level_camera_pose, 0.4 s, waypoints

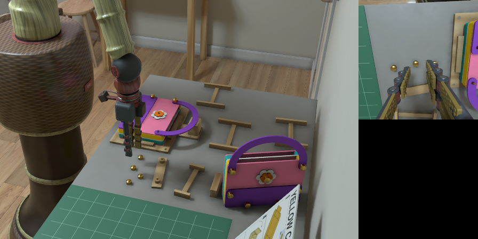R -147 887 1128, -1 100 0, 28 0 96, 34. Base. Camera 973, 0 57 82, 100 0 0
R463722532499600500528500596034 B500500500

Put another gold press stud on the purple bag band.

R464737530500600501529499596034
